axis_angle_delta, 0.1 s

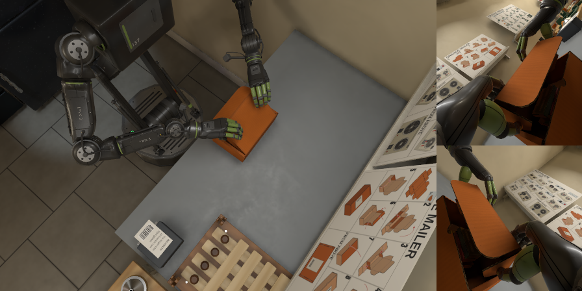R 518 -18 927, 56 34 -75, 43 66 62, 54, tips 15 12 124, 21 82 125, 4 82 125, -12 82 121, -28 84 109. L 503 161 921, 59 -29 -75, -48 61 -62, 53, tips 15 -12 125, 21 -80 125, 4 -81 125, -13 -81 122, -27 -83 110. Base. Camera 721 -373 1982, -19 26 -95, 76 65 3

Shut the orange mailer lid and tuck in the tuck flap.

right position: -1.3 -2.0 3.1; rotation: 0.25 0.61 -0.75 6.2; gripper: 5.6; thumb: 0.0 0.0 0.0; index: 0.0 0.2 0.0; middle: 0.0 0.2 0.0; ring: 0.0 0.1 0.0; little: 0.0 0.1 0.0
left position: 0.3 0.3 0.0; rotation: 0.67 0.68 -0.30 6.2; gripper: 4.9; thumb: 0.1 -0.2 0.0; index: 0.0 0.2 0.0; middle: 0.0 0.0 0.0; ring: 0.0 0.1 0.0; little: 0.0 0.0 0.0
base: 0.0 0.0 0.0
